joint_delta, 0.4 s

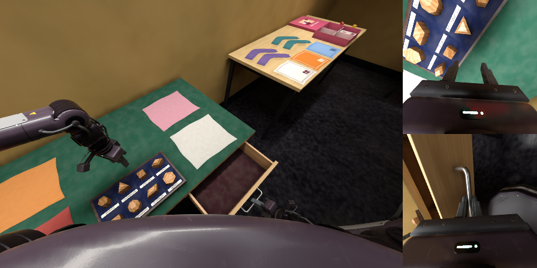R joints 30 65 -123 90 40 4 -36, 264 -273 707, 53 49 -69, -51 -47 -72, 10. L joints 107 75 -126 116 -71 -4 111, 380 349 943, 0 0 -100, 30 95 0, 53. Torso joints 806. Base. Head 0 54. Camera 127 0 1507, 58 0 -82, 0 -100 0

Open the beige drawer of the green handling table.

R493506497500505504500490 L500501500501500499500500 B500500500 E499500
